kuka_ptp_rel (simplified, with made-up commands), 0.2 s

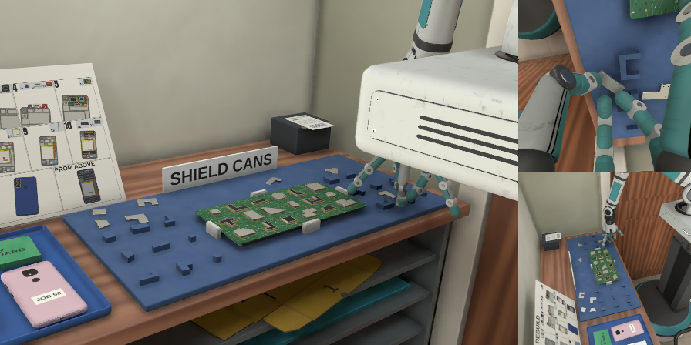R joints 43 54 109 1 17 27, 399 -315 43, 0 0 -100, 33 -94 0, 19, tips 0 -18 146, 100 -33 140, 11 19 147, -7 10 144, -100 -32 140. Torso joints 888. Base. Camera -129 623 474, 66 -66 -36, -69 -72 5

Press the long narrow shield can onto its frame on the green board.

PTP_REL {A1 -3.06, A2 -2.09, A3 1.24, A4 0.06, A5 0.88, A6 6.97}
GRIP(3.8)
SET_index({index_x -2.3, index_y 0.9, index_z 1.5})
SET_little({little_x 1.7, little_y 0.4, little_z 1.0})
